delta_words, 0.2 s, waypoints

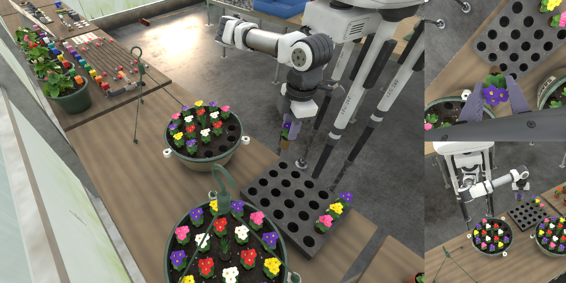R 194 447 452, 0 100 0, 14 0 -99, 33. Base. Camera 1557, -4 73 68, 100 5 0

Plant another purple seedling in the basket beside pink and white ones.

R left 35 away 43 tipaway 0 close 1 B500500500
